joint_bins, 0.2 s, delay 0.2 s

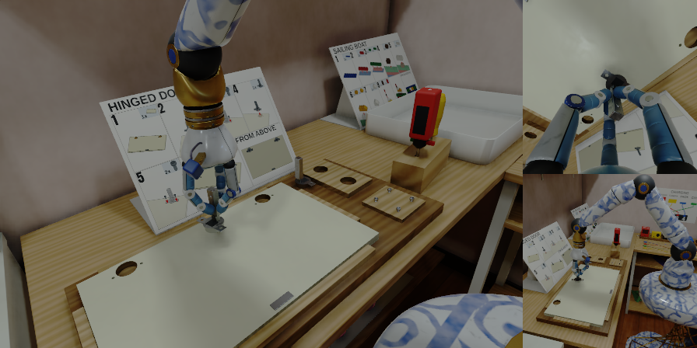R joints -3 35 1 96 1 48 -12, 550 38 113, 0 3 -100, 97 25 1, 6, tips 0 -6 146, 12 7 146, -12 6 146. Torso joints 516. Base. Camera 136 256 416, 69 -54 -48, -65 -76 -9

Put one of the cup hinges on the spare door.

125 133 135 120 121 131 110 0 128 128 128 128 128 128 128 128 128 128 128 128 128
